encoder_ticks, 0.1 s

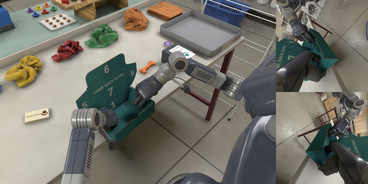R joints 45 61 -65 99 77 -73 -57, 515 -97 830, 44 4 -90, -2 100 3, 20, tips 16 33 123, 24 69 125, 6 67 124, -10 41 59, -22 40 54. L joints 47 76 -77 97 86 -67 -49, 511 109 823, 35 7 -93, -3 100 6, 5, tips 14 -36 124, 23 -57 124, 6 -57 123, -10 -44 56, -22 -42 51. Torso joints 409. Base. Camera 37 407 1555, 51 -51 -69, -71 -71 0
2555,2744,1313,3176,2928,1215,1396,20,16,33,123,24,69,125,6,67,124,-10,41,59,-22,40,54,2578,2911,1170,3152,3031,1290,1489,5,14,-36,124,23,-57,124,6,-57,123,-10,-44,56,-22,-42,51,409,0,0,2048

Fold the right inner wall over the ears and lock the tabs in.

2575,2710,1335,3151,2988,1219,1318,4,17,52,116,22,56,122,6,58,121,-11,42,58,-22,41,53,2582,2899,1164,3144,3032,1293,1480,0,18,-52,118,23,-55,123,6,-56,123,-10,-43,56,-22,-42,52,409,0,0,2048
